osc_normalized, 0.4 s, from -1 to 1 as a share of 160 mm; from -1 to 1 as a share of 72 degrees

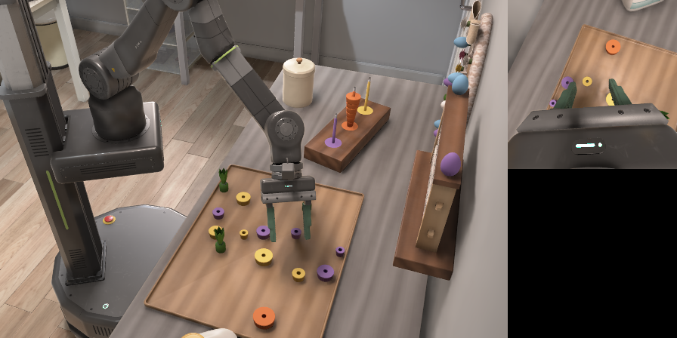R 430 -558 116, -5 -57 -82, -100 9 0, 61. Base. Camera 229 -1293 934, 13 76 -64, 98 -18 -1

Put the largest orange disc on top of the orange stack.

[-0.308, -0.482, -0.125, -0.001, 0.002, -0.113, -0.12, 0.000, 0.000, 0.000]
